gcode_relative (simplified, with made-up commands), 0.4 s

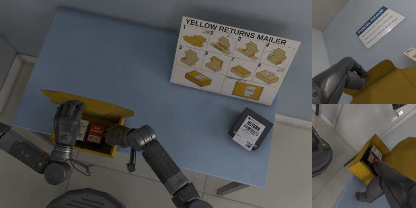R 430 -136 800, 12 -3 -99, -2 100 -4, 61, tips 15 8 124, 21 85 126, 4 85 125, -12 87 122, -27 88 109. L 471 -11 1027, 93 4 -37, -38 0 -93, 0, tips 14 -40 124, 20 -52 126, 4 -53 125, -12 -53 122, -28 -56 109. Base. Camera 189 -330 2082, 31 7 -95, 24 -97 1

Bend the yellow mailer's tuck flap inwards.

T1 G91 G1 X-0.3 Y0.0 Z0.2 A0.0 B0.0 C0.0 S66.1
T1 M100 (index) 0.2 0.7 -0.9
T2 G91 G1 X-8.4 Y-0.2 Z-9.6 A0.3 B-5.7 C0.2 S0.0
T2 M100 (thumb) -0.9 9.3 6.0
T2 M100 (index) 0.3 -5.4 3.6
T2 M100 (middle) -0.3 -2.5 1.7
T2 M100 (ring) -0.3 -1.5 0.6
T2 M100 (little) 0.3 -1.1 0.0
